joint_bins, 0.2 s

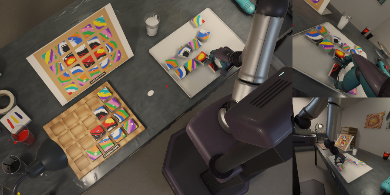R joints 42 52 -6 130 -55 -41 3, 350 -169 24, 0 0 -100, 99 13 0, 46, tips 15 16 124, 24 77 125, 7 77 125, -10 40 63, -21 39 57. Torso joints 708. Base. Camera -64 463 1448, 29 -17 -94, -51 -86 0

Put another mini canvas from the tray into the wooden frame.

130 118 129 131 119 133 136 82 128 128 128 128 127 128 127 126 128 128 128 126 128 129 127 128 128 128 128
